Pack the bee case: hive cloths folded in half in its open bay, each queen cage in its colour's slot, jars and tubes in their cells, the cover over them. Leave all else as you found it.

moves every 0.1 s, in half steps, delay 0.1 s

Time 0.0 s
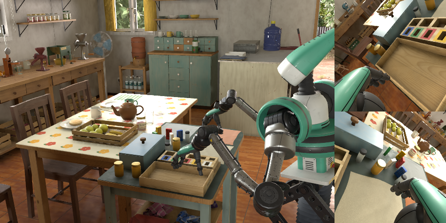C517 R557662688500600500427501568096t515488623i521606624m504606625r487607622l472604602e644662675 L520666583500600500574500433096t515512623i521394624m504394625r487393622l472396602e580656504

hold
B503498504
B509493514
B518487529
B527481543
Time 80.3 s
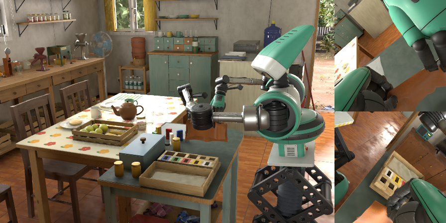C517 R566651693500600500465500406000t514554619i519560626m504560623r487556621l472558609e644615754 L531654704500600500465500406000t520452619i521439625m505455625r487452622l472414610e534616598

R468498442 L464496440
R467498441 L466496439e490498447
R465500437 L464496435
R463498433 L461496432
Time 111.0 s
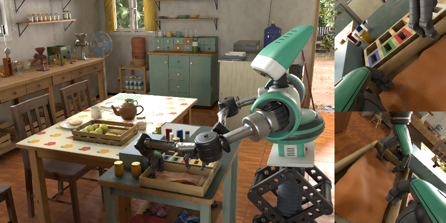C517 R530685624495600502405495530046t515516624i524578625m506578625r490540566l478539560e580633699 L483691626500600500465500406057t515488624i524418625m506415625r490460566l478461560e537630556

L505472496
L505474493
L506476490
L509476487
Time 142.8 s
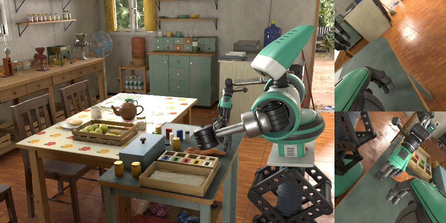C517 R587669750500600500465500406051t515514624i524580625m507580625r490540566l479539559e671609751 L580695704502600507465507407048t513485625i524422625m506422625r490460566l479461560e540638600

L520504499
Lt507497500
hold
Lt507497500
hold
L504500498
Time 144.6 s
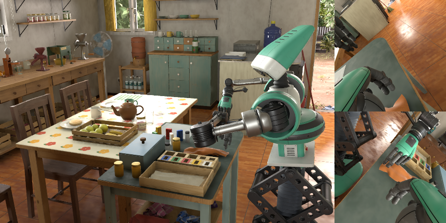C517 R587669750500600500465500406051t515514624i524580625m507580625r490540566l479539559e671609751 L577685693501600502465502406041t515481624i523425625m506425625r490460566l479461560e535631592

L500510500t500498500i500501500m500501500
L500520500t500490498i500504499m500505499r500500498l500500499
L501524502t500496500i500504500m500505500r500500499l501500500
L503524501t500494499m500503499
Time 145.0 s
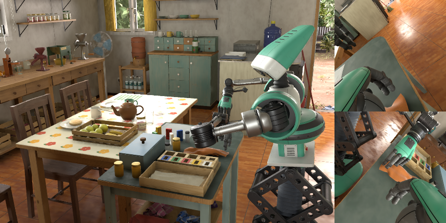C517 R587669750500600500465500406051t515514624i524580625m507580625r490540566l479539559e671609751 L577689694501600501465502406032t515475623i523428625m506428625r490460565l479461559e536633592

L503514501t501484496i499508499m500508498r500500498l500500498
Lt500502500i500499500m500500501r500500501l500500501
Lt500493499i500504500m500505500r500500499l500500499
L500500500t499511503i501497501m500497502r500500502l500500501
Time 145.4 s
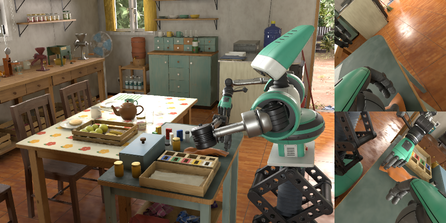C517 R587669750500600500465500406051t515514624i524580625m507580625r490540566l479539559e671609751 L577690694501600501465502406024t515470623i523431625m506432625r490460565l479461559e536634593

L500502500r500500501
L500514500l500500501
L500526500t500503500
L500528500
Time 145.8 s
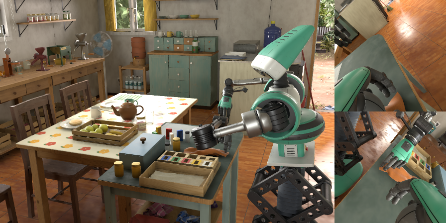C517 R587669750500600500465500406051t515514624i524580625m507580625r490540566l479539559e671609751 L577693694501600501465502406032t515477625i524430625m506430626r490460566l479461560e537635593

L500520500
L500510500
hold
Lt500497500i500503500m500503500
Lt500495500i500505500m500506500
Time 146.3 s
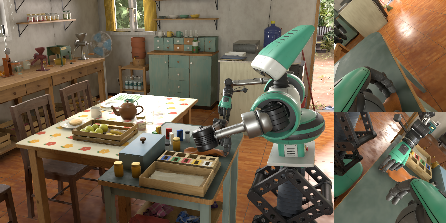C517 R587669750500600500465500406051t515514624i524580625m507580625r490540566l479539559e671609751 L577696694501600501465502406032t515477624i524430625m506430626r490460566l479461560e537636593

hold
Lt500495500i500505500m500506500
Lt500496500i500505500m500506499
Lt500496500i500505500m500507499
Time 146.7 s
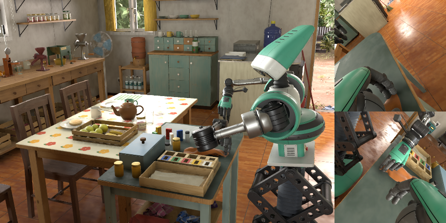C517 R587669750500600500465500406051t515514624i524580625m507580625r490540566l479539559e671609751 L577696694501600502465502406022t515472624i524436625m507434626r490460566l479461560e537636593

Lt500496500i500505500m500507499
Lt500495500i500505500m500506500
Lt500495500i500505500m500505500
Lt500494500i500506500m500505500
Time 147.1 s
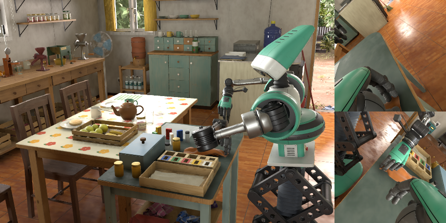C517 R587669750500600500465500406051t515514624i524580625m507580625r490540566l479539559e671609751 L577696694501600501465502406013t515470625i524442626m507442626r490460566l479461560e537636593

Lt500493500i500506500m500506500
Lt500497499i500506499m500506499
Li500506499m499507499
Li500505499m499508499
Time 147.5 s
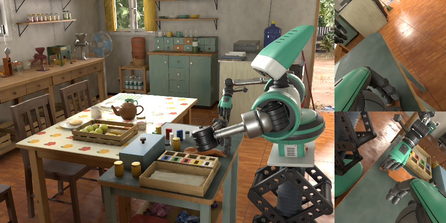C517 R587669750500600500465500406051t515514624i524580625m507580625r490540566l479539559e671609751 L577695694501600501465502406006t515468626i524448625m507446626r490460566l479461560e537636593

Li500504499m499502499
Lt502483495i498504498m499507496r500500499l500500499
Lt503471489i496509495m499512492r500500497l501500497
L499502498t505464482i495513493m498517489
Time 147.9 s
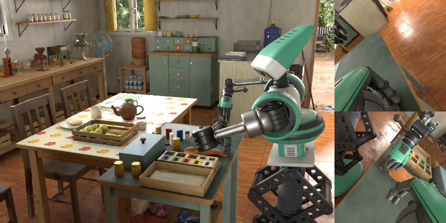C517 R587669750500600500465500406051t515514624i524580625m507580625r490540566l479539559e671609751 L577696694501600501465502406000t515461623i523453624m506451624r490460566l478461559e537636593

Lt505471485m499513492r500500497
Lr500500497l501500498
Lt504474486i495515493r500500497l500500498
Lm498513492r500500497l500500498
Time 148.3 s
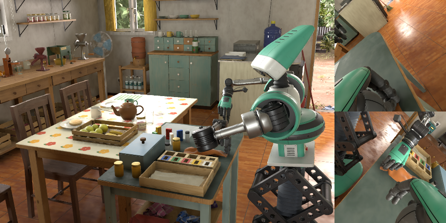C517 R587669750500600500465500406051t515514624i524580625m507580625r490540566l479539559e671609751 L577696694501600501465502406000t515455621i524452624m506454623r490460562l479461556e537636593

Li495516492r500500497l500500498
Lt504473485l500499498
Li494516492m498514492r500499497l500499498
L500498500t504474486m498513492
L500486500t503481491i497511495m499507495r500500501l500500501
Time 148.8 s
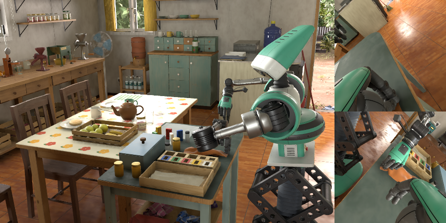C517 R587669750500600500465500406051t515514624i524580625m507580625r490540566l479539559e671609751 L577696694501600501465502406000t515455622i524452625m506454623r490460558l479460553e537636593

L500474500t501495499i499501499m500498499r500501504l501502503
L500472500500506500500t500510502i500489500m500487501r500500508l500501506
L500476500499512503500t500506503i500493501m501492502l500500504
L500480500497522504500t499512502i500491500m501489502l500500503e493476512
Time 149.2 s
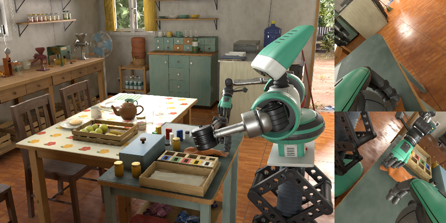C517 R587669750500600500465500406051t515514624i524580625m507580625r490540566l479539559e671609751 L577692694501600501463501407000t516457622i524447625m506448624r491460563l479461557e537634593

L497482499496532502500t500505501i500496500m500496501l500500502e495476518
L494486501495536503500t500509500i500492500m500492500
L494486501495538504500t500502500i500498500m500498500
L495488498495538504500t500506500i500494500m500494500
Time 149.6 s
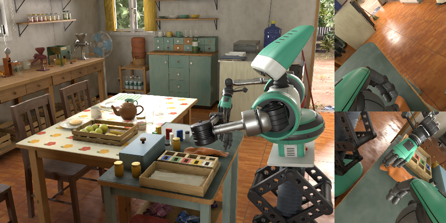C517 R587668750500600500465500406051t515514624i524580625m507580625r490540566l479539559e671609751 L576688694498600498443498418014t515467624i524439625m506439625r491460566l478461559e536630597

L492490497496536502500t500502500i500498500m500498500
L490492498496534502500t500508500i500493500m500493500
L490494498496534502500t500502500i500498500m500498500
L490496498497532504500t500507500i500494500m500493500
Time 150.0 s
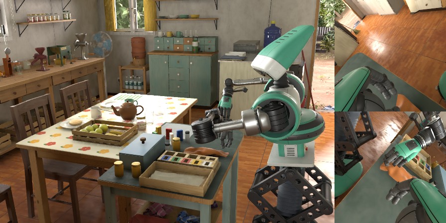C517 R587669750500600500465500406051t515514624i524580625m507580625r490540566l479539559e671609751 L574686693495600497425494435024t515473624i524434625m506434625r491460566l478461559e537630601

L490498498497528504500t500509500i500491500m500491500
L493498499496516502500
L497498499498506501500
hold
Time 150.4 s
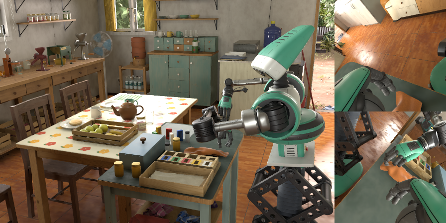C517 R587669750500600500465500406051t515514624i524580625m507580625r490540566l479539559e671609751 L573686693493600495415492448041t515481624i524425625m506425625r491460566l478461559e538630604

hold
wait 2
L499508498t500498500
L500518496t500497500i500503500m500503500e499502498
L499524494t501493499i499504499m500503499
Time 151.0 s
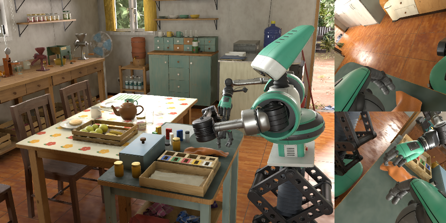C517 R587669750500600500465500406051t515514624i524580625m507580625r490540566l479539559e671609751 L573687693493600495415491448043t515482624i524424625m506424625r491460566l478461559e538630603

L497520495t500499500i500502500m500502500
L498512496t500493499i499503500m500503499
Lt500502501i500500501m500500501
hold
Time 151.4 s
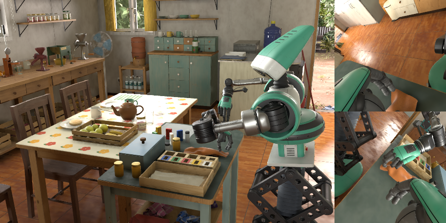C517 R587669750500600500465500406051t515514624i524580625m507580625r490540566l479539559e671609751 L572691692493600495415491448034t515476624i523428625m506428625r491460566l478461559e538631603

hold
hold
L500514500
L500528500
L500530500
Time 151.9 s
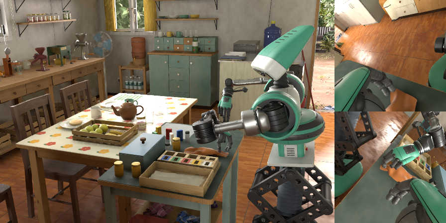C517 R587669750500600500465500406051t515514624i524580625m507580625r490540566l479539559e671609751 L572693692493600495415491448037t515479625i524427626m506427626r491460566l478461559e539632603

L500520500
hold
L500506500
Lt500496500i500504500m500503500
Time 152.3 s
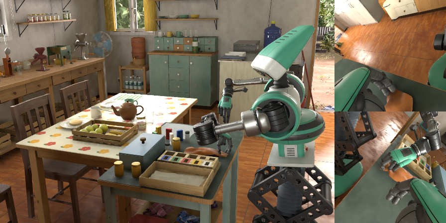C517 R587668750500600500465500406051t515514624i524580625m507580625r490540566l479539559e671609751 L572695692493600496415492448037t515480625i524428626m506428625r491460566l478461559e539634603

Lt500493500i500506500m500505500
Lm500505500
Lt500494500i500507500m500505500
Lt500494500i500502500m500505500
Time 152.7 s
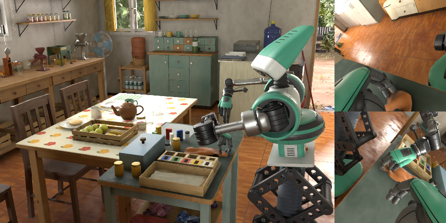C517 R588669750500600500465500406051t515514624i524580625m507580625r490540566l479539559e671609751 L573695693493600496415492448027t515474625i524431626m506433625r491460566l478461559e539634603

Lt500494499i500502499m500505500
Lt500494499m500505500
Lt500494499m500505500
Li500502500m500505500
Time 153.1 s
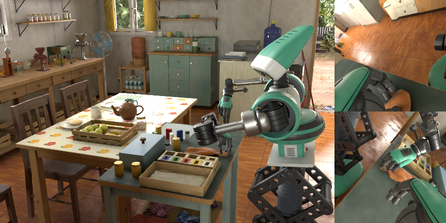C517 R587669750500600500465500406051t515514624i524580625m507580625r490540566l479539559e671609751 L573695692493600496415492448019t515468624i524430626m506439625r491460566l478461559e539634603

Lt500496500i500501500m500505500
Lt500496500m500506500
Lt500496500m500506500
Lt500495500m500506500
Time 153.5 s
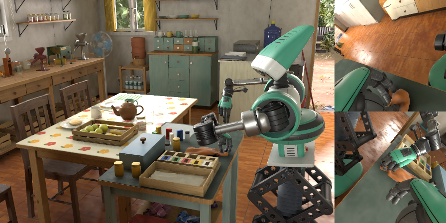C517 R587669750500600500465500406051t515514624i524580625m507580625r490540566l479539559e671609751 L573695692493600496415492448013t515465625i524430626m507445626r491460566l478461559e539634603

Lt500495500m500507500
Lt500495500m500507499
Lt500493500
Lm499504498
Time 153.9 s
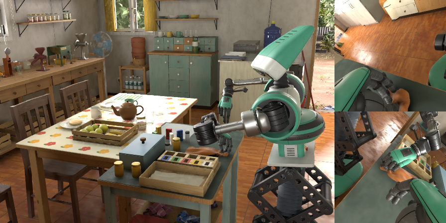C517 R587669750500600500465500406051t515514624i524580625m507580625r490540566l479539559e671609751 L573695692493600496415492448009t516463626i524430626m507449627r491460566l478461559e539634603

Lt501482493i499508498m498510494r500500499l501500499
L498506496t503469486i498516496m497517491r500500497l501500497
Lt504461478i497519494m497522487
Lr499500497
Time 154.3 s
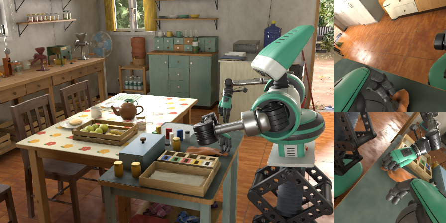C517 R587669750500600500465500406051t515514624i524580625m507580625r490540566l479539559e671609751 L572695692492600496415491448000t516459625i523438624m507450626r491460563l479461557e539634603

Lr499500497l501500498
Ll501500498
Lr500500497l500499498
Lr500499497l500500498
Ll500500498
Lr500499497l500499498
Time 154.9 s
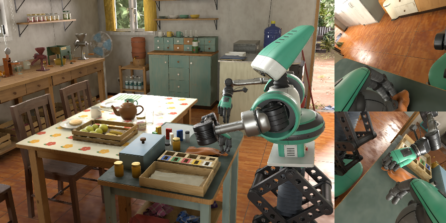C517 R587669750500600500465500406051t515514624i524580625m507580625r490540566l479539559e671609751 L572696692492600496415491448000t516458625i523438624m507450626r490459559l479460554e539634603

L501502497l500499498
L501496497r500499498
R498498496 L501490497r500499499l500499499
R499498494 L499482498
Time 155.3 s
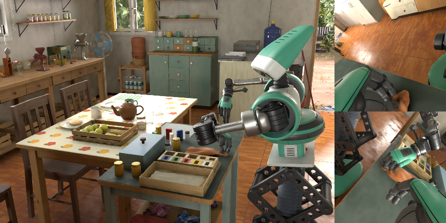C517 R587669750500600500465500406051t515514624i524580625m507580625r490540566l479539559e671609751 L572695692492600495415491448000t516458625i523439624m507450626r490458556l478460552e539633603

R498498492 L499474498r500498499
R498500492 L500468500t503465480
R497500490 L499466498
R497500488 L495462498501492497500e490478489
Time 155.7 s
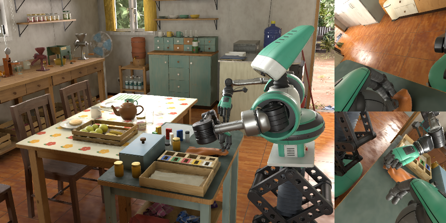C517 R587668749500600500465500406051t515514624i524580625m507580625r490540566l479539559e671609751 L572690692493600496415491448000t517457624i523439624m507450627r490457556l478459551e538631603

R496500487 L489454496503484496500
R493500481 L480446492505476496500
R492500479 L472442487504474494500
R490498476 L461440483504472494500
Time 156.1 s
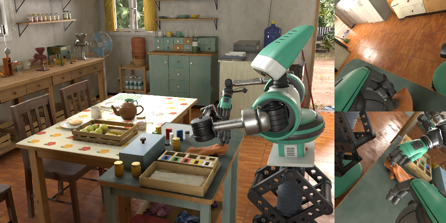C517 R586669746500600500465500406051t515514624i524580625m507580625r490540566l479539559e670609751 L569680691496600497422495437000t518457624i523439624m507450627r490457556l478459551e535626596

R490498476 L458440482504472494500
R491500473 L457444485505474496500
R493500472 L457452485503474496500
R493502472 L456458488500476500500e491472469
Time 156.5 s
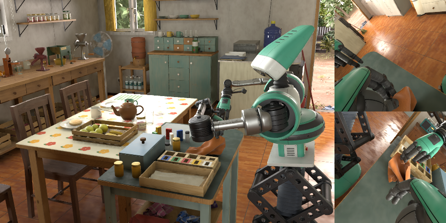C517 R584669741500600500465500406051t515514624i524580625m507580625r490540566l479539559e670610751 L561668688500600500436500424000t518457624i523439624m507451626r490457556l478459551e533622587

R492502470 L453460490500476500500e493470472
R493504468 L453462490500478500500
R495506467 L450464489500478500500
R495506467 L450470489498480501500
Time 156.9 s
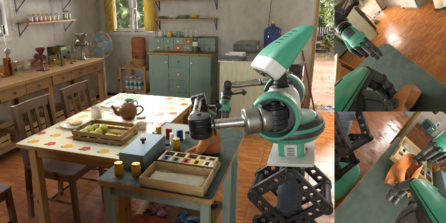C517 R582669734500600500465500406051t515514624i524580625m507580625r490540566l479539559e669610751 L551660686500600500449501414000t519456624i523439624m506451626r490457556l478459551e531617582

R496506469 L449474491498480501500
R496506469 L450476493500480500500
R497506470 L454480493500482500500
R497502479 L471488494t500470482
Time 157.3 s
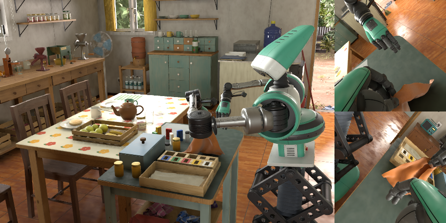C517 R581671728500600500465500406051t515514624i524580625m507580625r490540566l479539559e668611751 L541654684501600500462500407000t521452623i523437624m505460621r490457556l478459551e531615579

Li499515495m499507495
R500500500 L500498500501500502500m499506496
hold
hold
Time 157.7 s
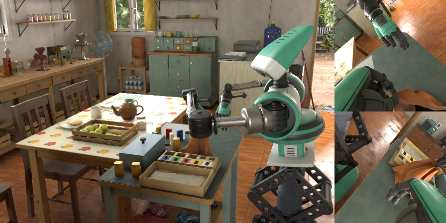C517 R581671726500600500465500406051t515514624i524580625m507580625r490540566l479539559e668611751 L538653683500600500465500406000t521452623i523436624m505463619r490457556l478459551e531615578

hold
hold
hold
hold
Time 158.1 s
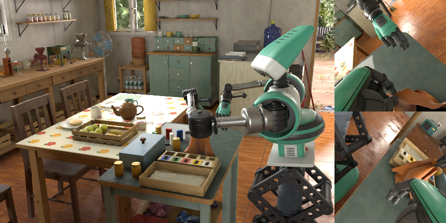C517 R581671726500600500465500406051t515514624i524580625m507580625r490540566l479539559e668611751 L538653683500600500465500406000t521452623i523436624m505463619r490457556l478459551e531615578

hold
L500500500
hold
hold
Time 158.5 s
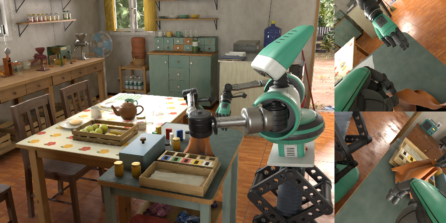C517 R581671726500600500465500406051t515514624i524580625m507580625r490540566l479539559e668611751 L538653683500600500465500406000t521452623i523436624m505463619r490457556l478459551e531615578

hold
hold
hold
hold
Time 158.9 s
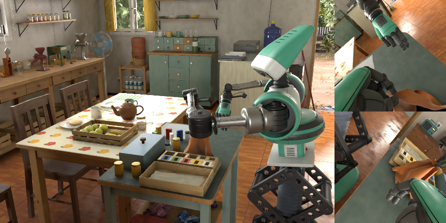C517 R581671726500600500465500406051t515514624i524580625m507580625r490540566l479539559e668611751 L538653683500600500465500406000t521452623i523436624m505463619r490457556l478459551e531615578

hold
hold
hold
hold
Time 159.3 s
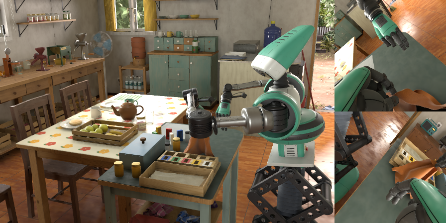C517 R581671726500600500465500406051t515514624i524580625m507580625r490540566l479539559e668611751 L538653683500600500465500406000t521452623i523436624m505463619r490457556l478459551e531615578

hold
R503500492 L504500518
R505500482 L508500536
R507500479 L511500546
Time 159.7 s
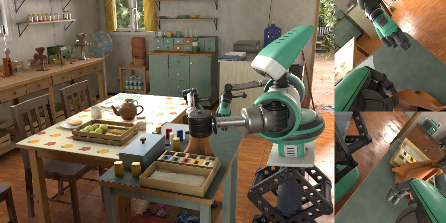C517 R581671724500600500465500406051t515514624i524580625m507580625r490540566l479539559e669610751 L539654687500600500465500406000t521452623i523436624m505463619r490457556l478459551e531615582

R509500478 L509498547e502490546
R507498479 L507500546
R507500477 L501500544
R503502479 L499502543
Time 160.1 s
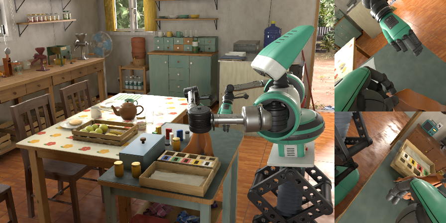C517 R583671720500600500465500406051t515514624i524580625m507580625r490540566l479539559e670610751 L540654696500600500465500406000t521452623i523436624m505463619r490457556l478459551e532614591

R504504480 L497504539
R503506483 L496510538
R503508483 L494512534
R501508484 L492512529500500500500
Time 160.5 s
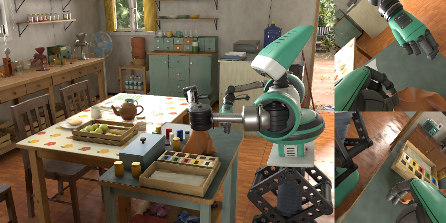C517 R583672716500600500465500406051t515514624i524580625m507580625r490540566l479539559e670610751 L539656704500600500465500406000t521452623i523436624m505463619r490457556l478459551e534615599

R500508487 L492512524
L494508514
hold
hold
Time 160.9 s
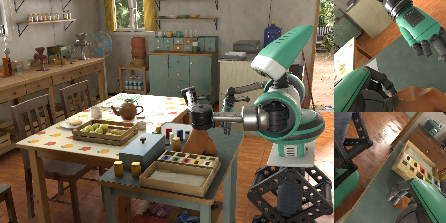C517 R583674714500600500465500406051t515514624i524580625m507580625r490540566l479539559e669610751 L538657707500600500465500406000t521452623i523436624m505463619r490457556l478459551e535615603

hold
hold
R474502473t500499500i500501500m500501500
R450506447t500497500i500503500m500502500
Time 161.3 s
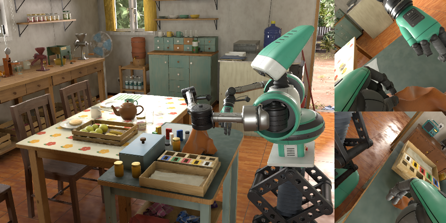C517 R582674713500600500465500406052t515513624i524580625m507580625r490540566l479539559e668612752 L538657707500600500465500406000t521452623i523436624m505463619r490457556l478459551e535615603

R439510434e425536514
R442512439m500502500e427530509
R452512452e438522505
R465516464
